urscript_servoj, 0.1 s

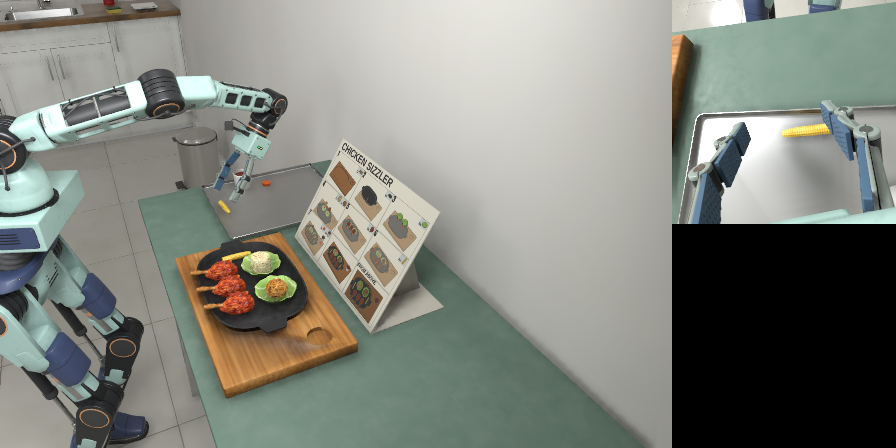R joints -9 74 46 53 -40 106 13, 476 211 79, -51 -35 -79, -56 83 -1, 86. Torso joints 403. Base. Camera 697 -1159 807, 6 85 -53, 100 -7 -1
servoj([-0.1594, 1.2845, 0.8047, 0.9331, -0.6938, 1.8452, 0.2322])
rq_move(97)
set_torso([0.403])
set_base([0.000, 0.000, 0.0000])

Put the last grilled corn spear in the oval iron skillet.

servoj([-0.1626, 1.3142, 0.8194, 0.9033, -0.6566, 1.8154, 0.3223])
